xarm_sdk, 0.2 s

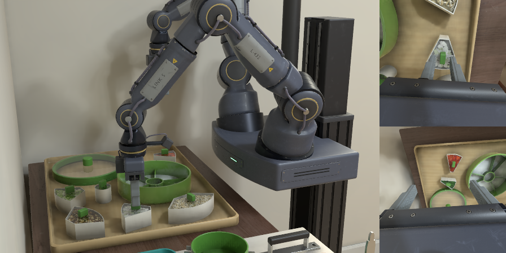R 300 -280 277, 0 0 -100, 0 100 0, 110. L 496 151 84, 0 0 -100, 18 98 0, 28. Base. Camera 728 1247 595, -32 -91 -28, -94 33 -1
right.set_servo_cartesian([299.7, -280.1, 277.1, -179.9, 0.1, 180.0])
right.set_gripper_position(850)
left.set_servo_cartesian([495.6, 151.4, 84.1, -179.8, -0.1, 169.4])
left.set_gripper_position(219)
base.move(0.0, 0.0, 0.0)

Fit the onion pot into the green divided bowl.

right.set_servo_cartesian([299.6, -280.0, 277.2, -179.9, 0.2, 180.0])
left.set_servo_cartesian([495.5, 151.4, 70.1, -180.0, -0.1, 169.4])
left.set_gripper_position(72)
base.move(-0.1, 0.0, 0.0)
